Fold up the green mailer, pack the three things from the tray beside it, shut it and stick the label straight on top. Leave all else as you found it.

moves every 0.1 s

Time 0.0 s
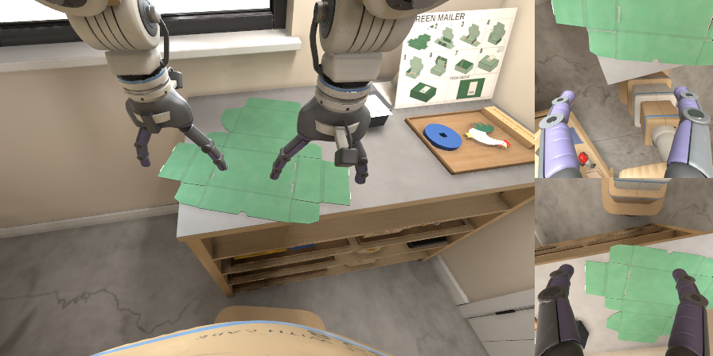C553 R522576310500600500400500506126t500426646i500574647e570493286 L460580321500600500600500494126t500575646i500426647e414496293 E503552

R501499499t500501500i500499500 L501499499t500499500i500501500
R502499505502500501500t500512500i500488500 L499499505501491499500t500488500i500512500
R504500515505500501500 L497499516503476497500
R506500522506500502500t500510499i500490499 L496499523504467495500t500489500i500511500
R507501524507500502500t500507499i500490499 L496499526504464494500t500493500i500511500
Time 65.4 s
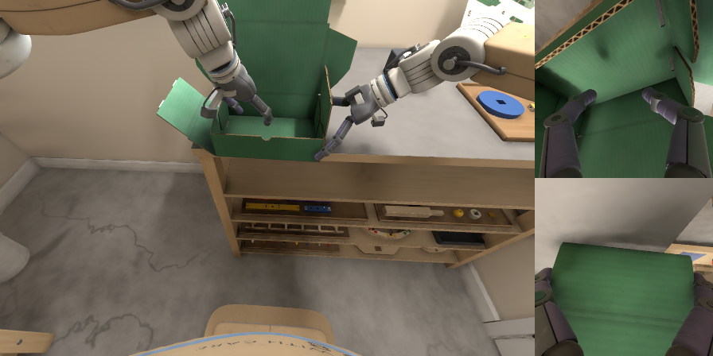C553 R528591357429569511493508401126t500410635i500589637e597530294 L488580361522590538416498554059t500533646i500458648e428514304 E503552

Rt500513507 L462470513507510499500t500501500i500509499
L460472514507508498500
L459474514507504498500
L461476515507502499500
L461474517507501499500
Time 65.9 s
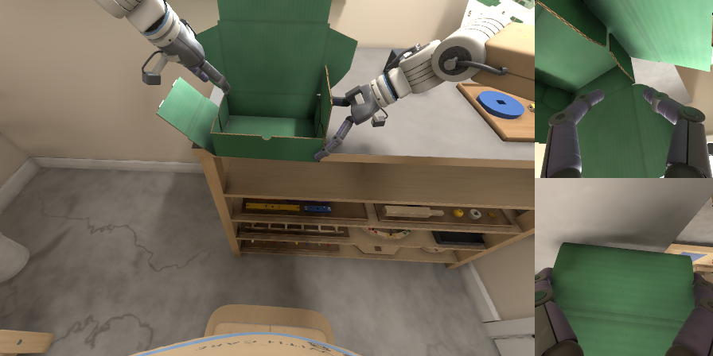C553 R529591357429569511492508401126t500410635i500588637e598530294 L468565369530583547422493563051t500534646i500466647e409509299 E503552

L464474520506500498500
L469475522507500499500
L483483525510501502500
L497492526513500504500
L504496527514500505500
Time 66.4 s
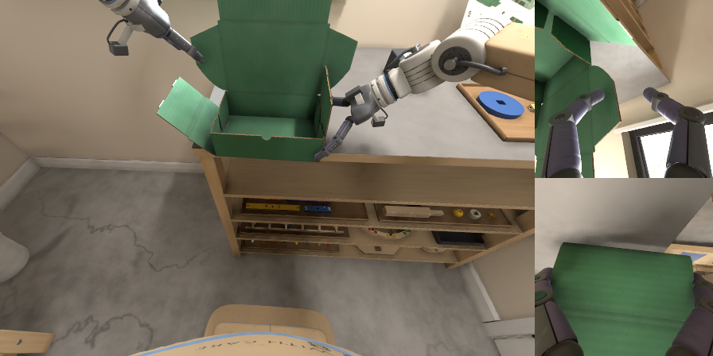C553 R529591357429569511492508401126t500410635i500588637e598530294 L456555383529575559423482562051t500534646i500466647e404508297 E503552

L504497525513500506500
L502497516509499504500
L499498503504500502500i500502499
L489499482500505504500
L478499466498511507500e472492484
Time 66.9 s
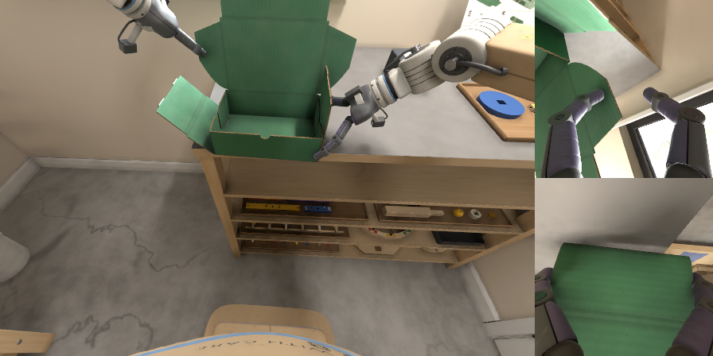C553 R528591357429569512491508401126t500410635i500588637e598530294 L454554387525570567427468561051t500534646i500466646e404509297 E503552

L472499459496513509500e469492480
L471501457496514510500e471495480
L473503458496514510500
L474505460495513510500
L475507459495514511500
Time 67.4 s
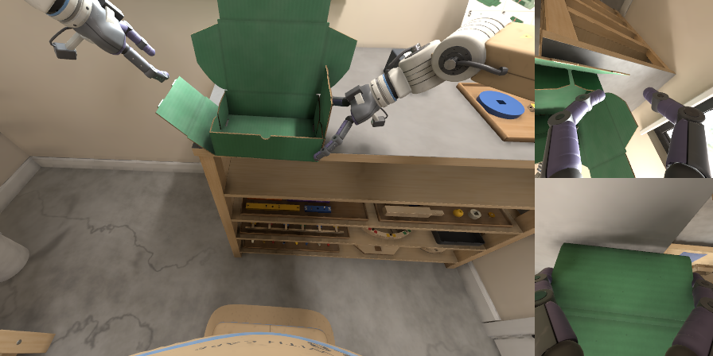C553 R529590357429569511492508401126t500411635i500588637e598530294 L440556366527578556450462578050t500534646i500467646e387507285 E503552

L478509459495514511500
L487516463495514510500
L496521471496513510500
L503520495497509507500
L508514518498506503500
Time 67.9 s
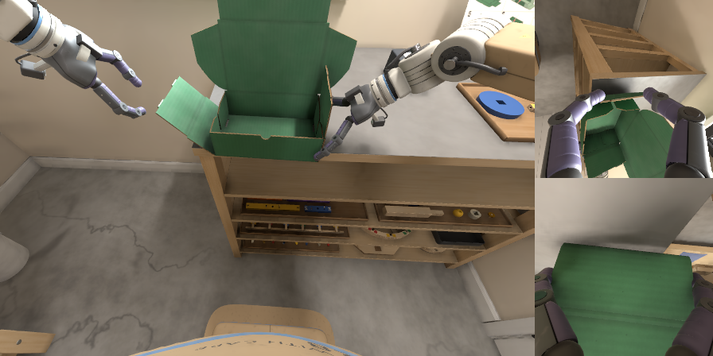C553 R529590357429569511492508401126t500411635i500588637e598530295 L435565352525586545476460589050t500534646i500467646e382508281 E503552

L517504519497507498500
L524495509498509495500
L522491505501505489500
L515492506503498485500e491510498
L509496508501492484500
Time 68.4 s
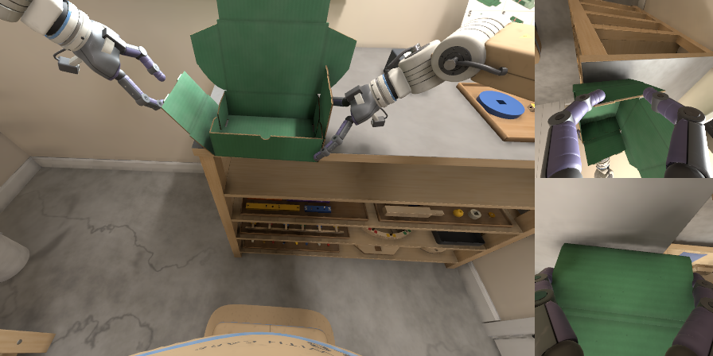C553 R529591357429569511492508401126t500411636i500588637e598530294 L444564359540582542478464591050t500534646i500467646e384511285 E503552

L506498508499489485500
L505501507498488486500
L506501507497487487500
L506501505496487488500
L507502503496486489500
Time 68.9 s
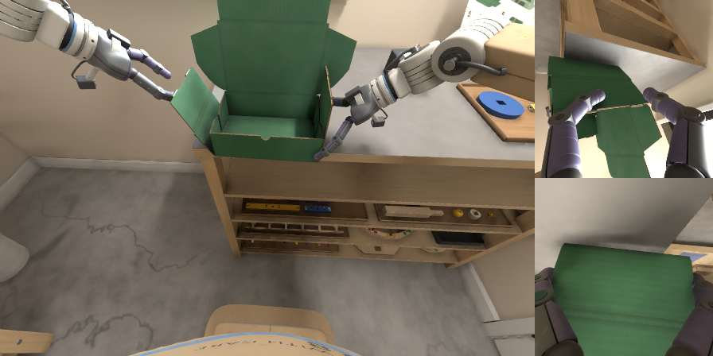C553 R529591357429569511492508401126t500411636i500588637e598530294 L447565364549573548451477584050t500534646i500467646e381517285 E503552

L507503501495485491500
L507503499493485492500
L508504497492485493500
L508504497493485494500
L508504497493484494500i500499501
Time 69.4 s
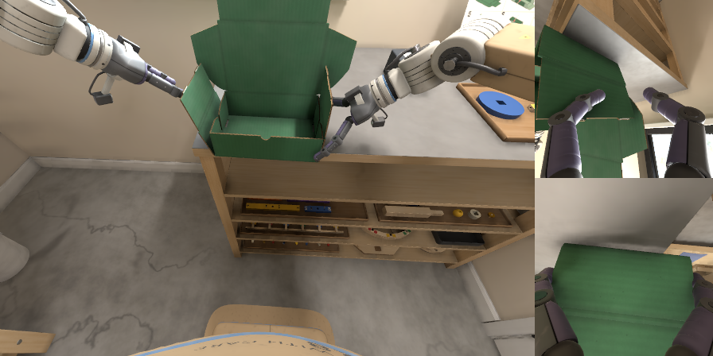C553 R529591357429569511492508401126t500411636i500588637e598530294 L451567364545572553427496568050t500534646i500467646e382519287 E503552

L508504497492484493500
Ri500482508 L508504497492485493500
L508504497493485493500
L508504497493484493500
L508504497493484494500
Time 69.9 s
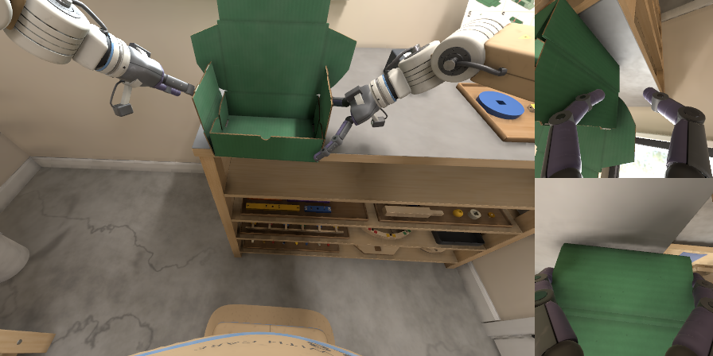C553 R529591357429569511492508401126t500411636i500588637e598530294 L455570363539574555411514544050t500534646i500467647e386520290 E503552

L510503497493485494500e514495509
L513502497494487494500
L518500497496492497500
L524499497
L525498497500498502500i500500499
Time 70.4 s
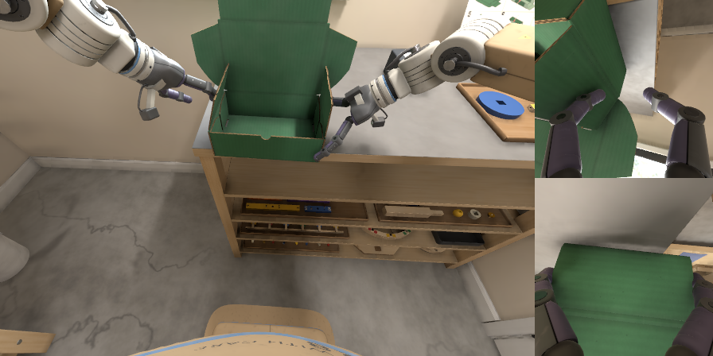C553 R529591357429569511492508401126t500411636i500588637e598530294 L463572363534576555406524525049t500534646i500468647e393518295 E503552

L524501496501497504500
L524504495501495508500i500494501
L522507495500493511500i500490502
L518511494501492512500i500488502
L513513495501491513500i500487502e549489508
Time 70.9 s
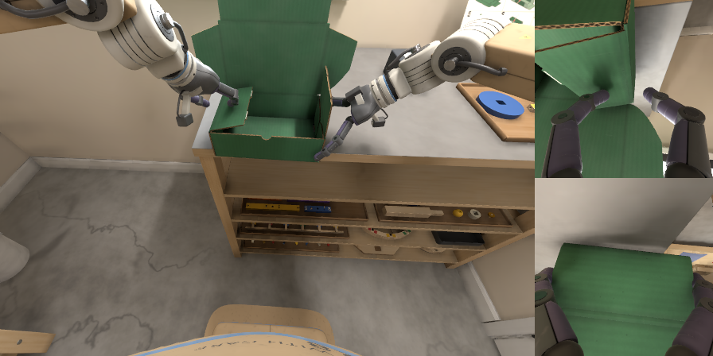C553 R529591357429569511492508401126t500411636i500588637e598530294 L473575361517579559402510515046t500534646i500471645e412513301 E503552

L507508496501494509500i500489502e534490503
Li500492501
Li500495501
L498500499i500498501
Li500500501
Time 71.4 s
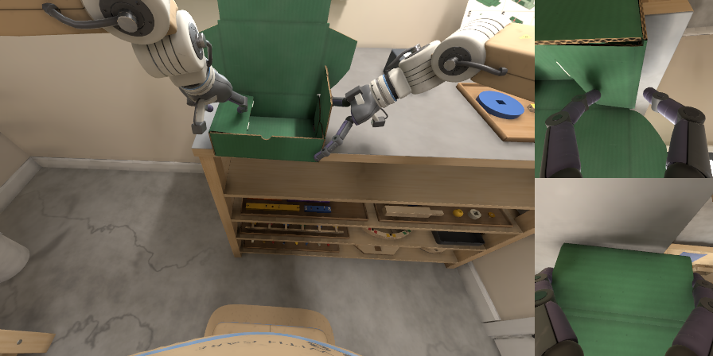C553 R529591357429569511492508401126t500411636i500588637e598530294 L474577360508580560400503509056t500534646i500461647e420510302 E503552

Li500501500
Lt500497500
L497504499498499502500t500495500i500505499
L493510500496499505500t500495500e511497500
L493513500495499506500t500495500e514497500
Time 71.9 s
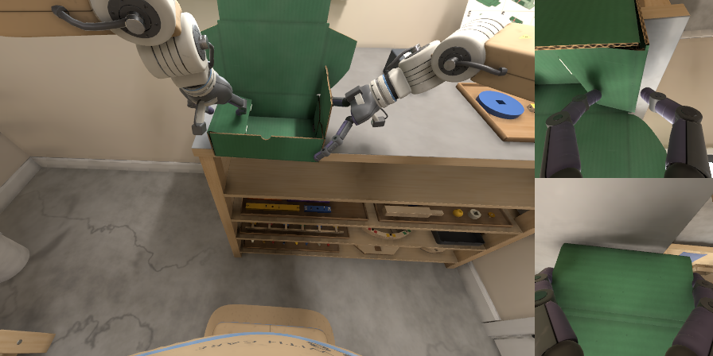C553 R529591357429569511492508401126t500411636i500588637e598530294 L473580360505582558400500509051t500529646i500463647e422509302 E503552

L495514500495499506500t500495500i500505500
L497515500494499507500t500495500
L498515500494499507500t500495500i500499500
Rt500511506i500481508 L499513500495499506500t500495500i500499500
L499510499497499504500t500495500i500499500
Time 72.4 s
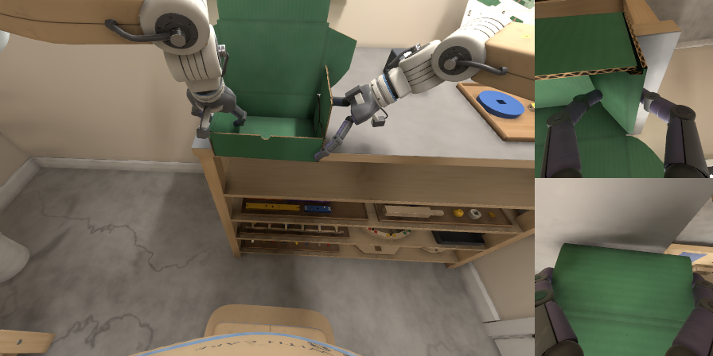C553 R529591357429569511492508401126t500411636i500588637e598530294 L472587361495587549401490507042t500522646i500463647e430511303 E503552

L499505499t500495500
L499501499500500501500t500495500
L498500499499500498500t500495500
L498500499499500493500t500498499i500504500
L498499499500500490500t500489495i500520496
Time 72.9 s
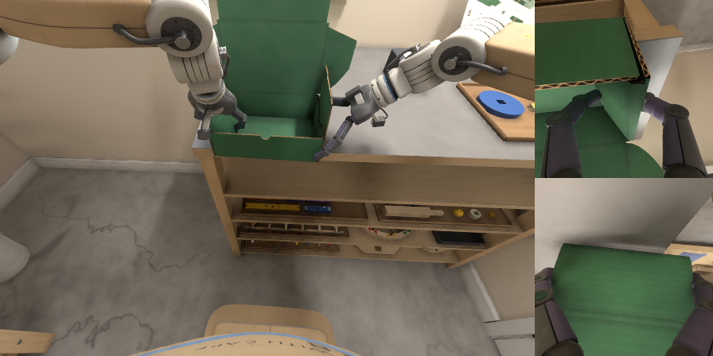C553 R528591357429569511492508401126t500411635i500587637e598530294 L472589361497588547401492507037t500516646i500463647e429513304 E503552

L497499499500500489500t500480490i500535490
L498499499499500488500t500477488i500539486
L500498499499500488500t500481490i500523492
L500498499499500488500t500479491i500520493
L500498499499501488500t500478490i500523491
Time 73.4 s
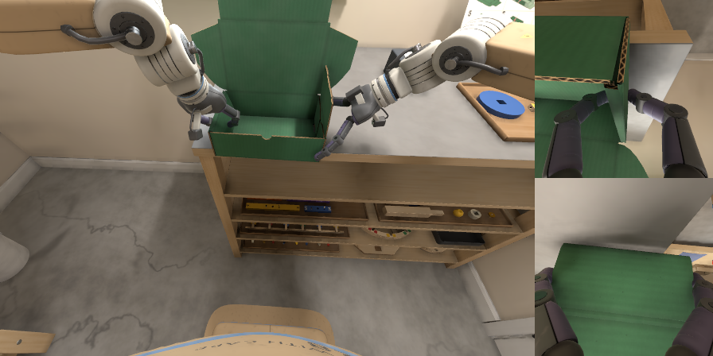C553 R529591357429569511492508401126t500411635i500587637e598530294 L471589361514588546401513506017t500510643i500477645e415516303 E503552

L500498499500501487500t500477489i500528488
L501498498500500487500t500479489i500530487
L501498498499500488500
L502497499499501489500i500526488
L503498499500501492500i500520490
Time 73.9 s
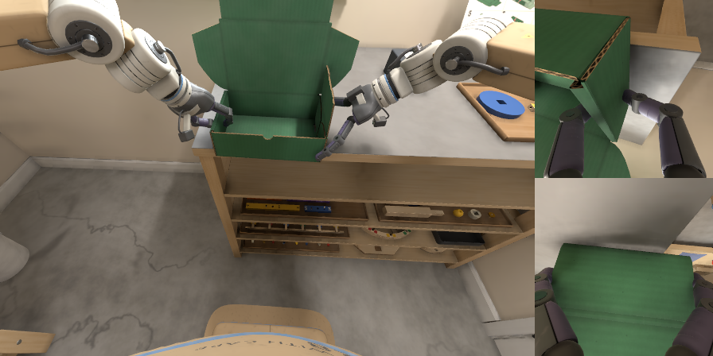C553 R529591357429569511492508401126t500411635i500587637e598530294 L470589361532584545406532506004t500505642i500484644e403522301 E503552

hold
hold
L506499498500500503500
L507500498500500507500t500490495i500513494
L507499498501501509500t500494498i500505497
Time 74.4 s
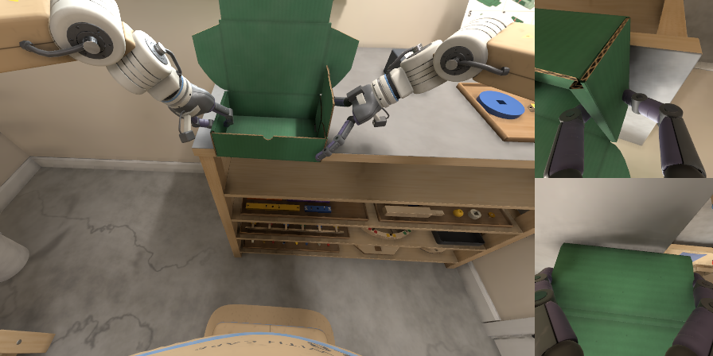C553 R530591357429569511492508401126t500411635i500587637e599530294 L470590361529584545405530506004t500505642i500484644e405521301 E503552

L507499498501501510500t500497499i500500499
L506499498501500511500t500498500i500497500
L506499498501500511500t500499500i500495501
L505500499501500511500
L505501499501501510500t500499500i500496501
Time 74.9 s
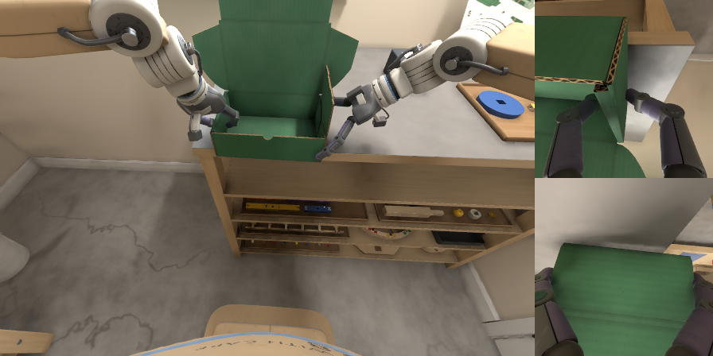C553 R529591357429569511492508401126t500411635i500587637e598530294 L471590361512588546401510507012t500509644i500480644e416516304 E503552

L504500499501501509500i500496501
L503499499501500506500t500498500i500496501
L502500499500500503500t500498500
L501500499
Li500498500
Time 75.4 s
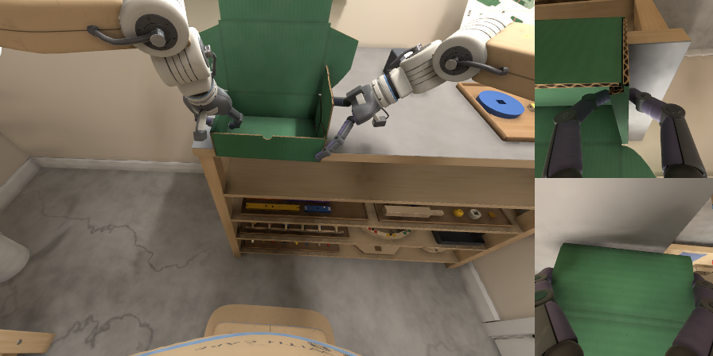C553 R529591357429569511492508401126t500411635i500587637e598530294 L471590361504588547400501507019t500511646i500476645e423515304 E503552

R499499499 L499499499t500497499
hold
hold
R499499498 Lt500496499i500502500
hold
hold
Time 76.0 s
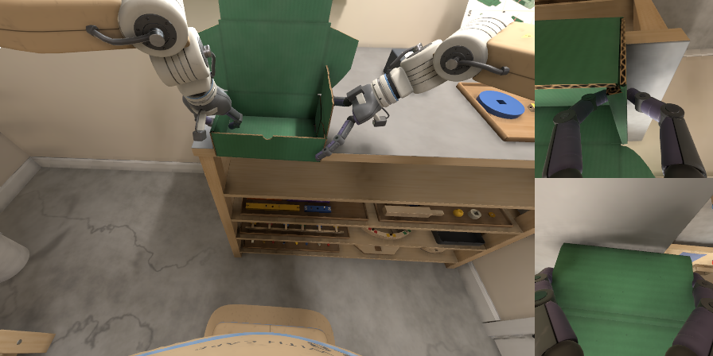C553 R529591357429569511492508401126t500411635i500587637e598530294 L471590361504588547400501507018t500510646i500476645e423515304 E503552

R498499497 L501499498
R497500497t500507504i500486507 L501499498501500501500
R497500497t500504503i500489506
Rt500503502i500492505 L501500499
Rt500503502i500494504
Rt500503502i500495503
